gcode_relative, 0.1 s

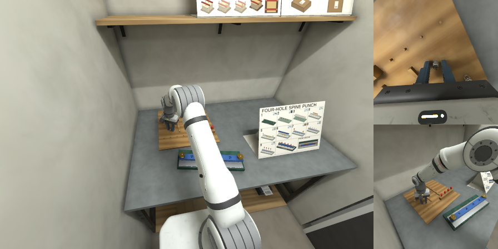R 700 128 30, 0 0 -100, 48 88 0, 26. Base. Camera 6 136 692, 73 -13 -67, -17 -98 0

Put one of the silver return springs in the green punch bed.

G91 G1 X0.2 Y0.1 Z-0.4 A0.0 B0.0 C0.0 S10.7
